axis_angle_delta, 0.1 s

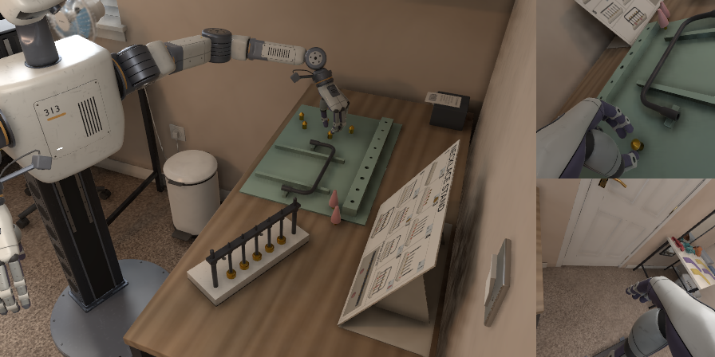R 443 -299 241, 0 0 -100, 91 -41 0, 96, tips 15 -12 123, 21 106 124, 4 106 125, -13 107 122, -28 104 102. L 372 711 50, 0 0 -100, -99 17 0, 26, tips 15 -26 124, 23 -67 125, 7 -67 126, -10 -40 66, -21 -39 60. Base. Camera 1135 -402 897, -54 57 -62, 73 68 -1

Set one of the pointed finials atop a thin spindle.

right position: 0.0 0.0 0.0
left position: 0.1 0.0 -0.7; rotation: 0.00 0.00 -1.00 0.5; thumb: 0.0 0.0 0.0; index: 0.0 0.0 0.0; middle: 0.0 0.0 0.0; ring: 0.0 0.0 0.0; little: 0.0 0.0 0.0
base: 0.0 0.0 0.0
